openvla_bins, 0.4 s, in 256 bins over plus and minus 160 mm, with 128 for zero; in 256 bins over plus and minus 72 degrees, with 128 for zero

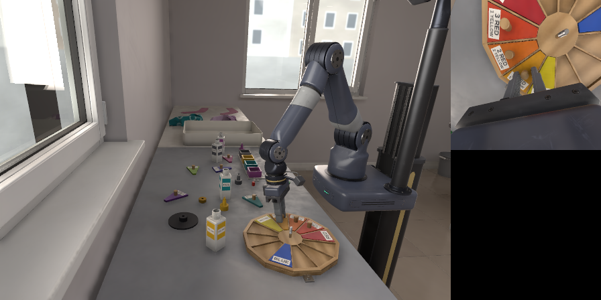R 183 220 924, 15 97 21, -46 26 -85, 25. Base. Camera 531, 3 -95 -32

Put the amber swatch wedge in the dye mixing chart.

129 114 124 128 128 128 86 128 128 128
